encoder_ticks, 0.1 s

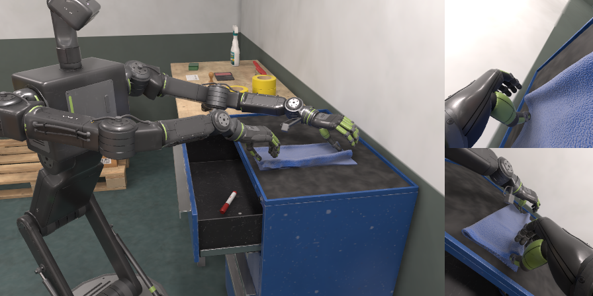R joints 84 -18 -94 58 -124 31 -140, 506 330 1004, 16 34 -93, 54 76 37, 28, tips 15 25 124, 20 68 125, 4 68 125, -13 67 121, -28 68 109. L joints 53 55 -41 50 120 -21 -77, 693 540 1007, 68 13 -72, -72 30 -62, 53, tips 15 -13 125, 21 -81 125, 4 -80 125, -12 -77 122, -28 -81 109. Torso joints 446. Camera 1060 -658 1560, -53 73 -43, 81 59 0
3008,1849,977,2704,641,2398,451,28,15,25,124,20,68,125,4,68,125,-13,67,121,-28,68,109,2655,2672,1582,2618,3414,1805,1176,53,15,-13,125,21,-81,125,4,-80,125,-12,-77,122,-28,-81,109,446

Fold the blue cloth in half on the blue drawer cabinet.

3024,1852,985,2713,656,2409,448,26,15,26,124,21,67,125,4,67,125,-13,67,122,-28,70,109,2674,2687,1559,2635,3394,1807,1218,51,15,-13,124,21,-80,125,4,-81,125,-12,-80,122,-27,-82,109,446
